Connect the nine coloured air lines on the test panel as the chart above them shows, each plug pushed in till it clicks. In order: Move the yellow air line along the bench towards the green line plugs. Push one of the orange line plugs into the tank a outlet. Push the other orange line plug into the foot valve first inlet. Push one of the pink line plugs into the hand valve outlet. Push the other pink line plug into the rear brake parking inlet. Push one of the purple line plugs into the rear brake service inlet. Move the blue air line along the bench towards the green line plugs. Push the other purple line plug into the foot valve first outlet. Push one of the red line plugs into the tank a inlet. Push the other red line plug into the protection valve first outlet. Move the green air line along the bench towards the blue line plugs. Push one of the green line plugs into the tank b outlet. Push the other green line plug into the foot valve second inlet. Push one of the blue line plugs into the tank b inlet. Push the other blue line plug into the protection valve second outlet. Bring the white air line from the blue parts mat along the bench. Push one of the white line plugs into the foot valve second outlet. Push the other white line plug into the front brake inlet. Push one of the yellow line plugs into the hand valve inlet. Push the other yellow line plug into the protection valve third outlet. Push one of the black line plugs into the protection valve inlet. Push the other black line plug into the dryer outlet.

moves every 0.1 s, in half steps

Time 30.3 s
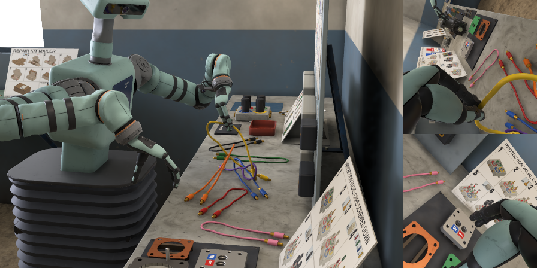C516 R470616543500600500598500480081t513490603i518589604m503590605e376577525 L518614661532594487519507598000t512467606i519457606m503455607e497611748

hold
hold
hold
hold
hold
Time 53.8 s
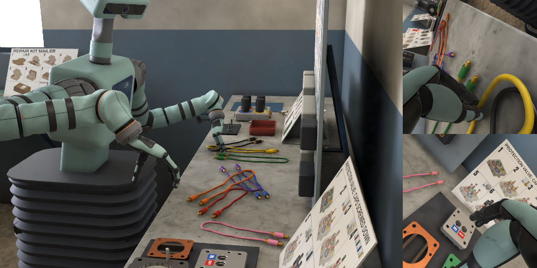C516 R470616543500600500598500480081t513490603i518589604m503590605e376577525 L518663750533594490511506599000t512466606i518456606m503455607e440637762

L498494501500506500500
L498494501500512500500
L498496501500516500500
L498498501500520500500
L500496500500522500500
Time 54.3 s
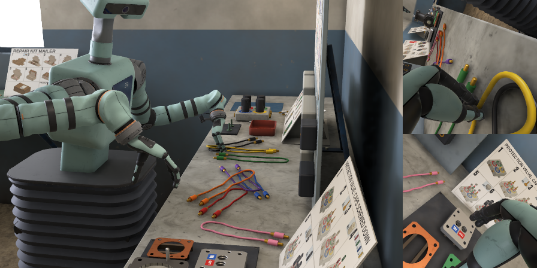C516 R470616543500600500598500480081t513490603i518589604m503590605e376577525 L518663750532594487521507598000t512466606i518456606m503455607e443634764

L500496500500522500500e521488508
L498496501500520500500
L498496501500518500500
L497496502500510500500
L498498501500504500500
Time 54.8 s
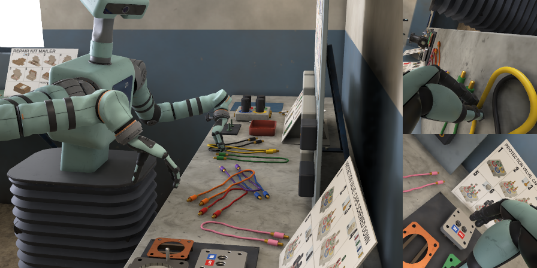C516 R470616543500600500598500480081t513490603i518589604m503590605e376577525 L518663750529594481539507592000t512466606i518456606m503455607e447631766

hold
hold
L504482500500498500500
L511464498500496500500
L515452498500494500500
